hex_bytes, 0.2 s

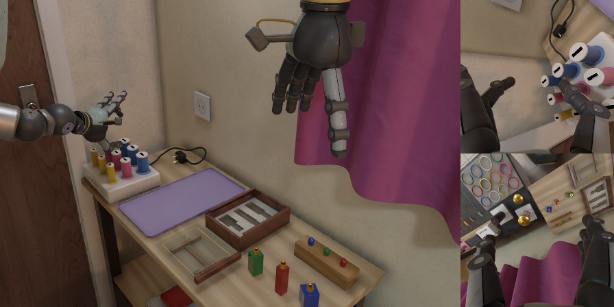R 114 221 512, 0 100 0, -27 0 96, 126, tips 0 -75 145, 23 74 147, 0 74 147, -23 74 147. L -324 486 1065, 35 47 81, -1 87 -50, 68, tips 0 43 145, 23 -101 131, 0 -42 146, -23 -101 131. Base. Camera 673, 0 47 88, 100 0 0

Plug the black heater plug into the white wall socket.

8008008008008008000008008008008008008008008008008008008008847628FD751703AFA73F800800800800800800800800800800800800800800800
